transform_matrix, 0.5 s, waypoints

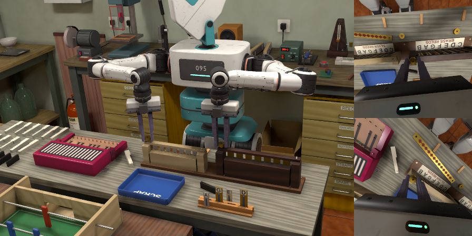R 424 -132 120, 0 0 -100, -46 89 0, 24. L 423 181 140, 1 0 -100, -7 100 0, 27. Base. Camera 1779 690 906, -81 -41 -41, -42 91 -8
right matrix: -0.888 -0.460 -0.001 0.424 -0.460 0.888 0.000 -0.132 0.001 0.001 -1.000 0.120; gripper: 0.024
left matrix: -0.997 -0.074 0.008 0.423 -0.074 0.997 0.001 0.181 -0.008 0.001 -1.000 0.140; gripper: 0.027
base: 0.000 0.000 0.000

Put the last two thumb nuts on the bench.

right matrix: -0.837 -0.548 -0.001 0.424 -0.548 0.837 0.000 -0.132 0.001 0.001 -1.000 0.120; gripper: 0.000
left matrix: -0.996 -0.085 0.007 0.423 -0.085 0.996 0.000 0.181 -0.007 -0.001 -1.000 0.140; gripper: 0.000
